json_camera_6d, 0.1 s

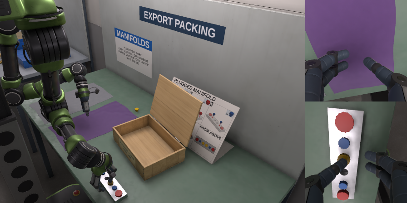R -197 343 996, 1 83 55, -66 42 -62, 31, tips 0 -25 146, 12 23 147, -12 24 147. L -369 56 1332, -1 84 54, 37 50 -78, 25, tips 0 22 146, 12 -20 146, -12 -21 146. Base. Camera 871, 1 -84 -54
{"right": {"position": [-0.197, 0.343, 0.996], "rotation": [0.749, 0.359, -0.557, -0.663, 0.418, -0.621], "gripper": 0.031, "thumb": [0.000, -0.025, 0.146], "index": [0.012, 0.023, 0.147], "middle": [-0.012, 0.024, 0.147]}, "left": {"position": [-0.369, 0.056, 1.332], "rotation": [0.930, -0.192, 0.312, 0.366, 0.504, -0.782], "gripper": 0.025, "thumb": [0.000, 0.022, 0.146], "index": [0.012, -0.020, 0.146], "middle": [-0.012, -0.021, 0.146]}, "base": [0.000, 0.000, 0.000]}

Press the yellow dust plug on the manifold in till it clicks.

{"right": {"position": [-0.196, 0.341, 0.996], "rotation": [0.748, 0.358, -0.559, -0.664, 0.399, -0.633], "gripper": 0.028, "thumb": [0.000, -0.022, 0.147], "index": [0.012, 0.024, 0.147], "middle": [-0.012, 0.024, 0.147]}, "left": {"position": [-0.369, 0.055, 1.331], "rotation": [0.930, -0.192, 0.312, 0.367, 0.503, -0.783], "gripper": 0.025, "thumb": [0.000, 0.021, 0.146], "index": [0.012, -0.020, 0.146], "middle": [-0.012, -0.021, 0.146]}, "base": [0.000, 0.000, 0.001]}
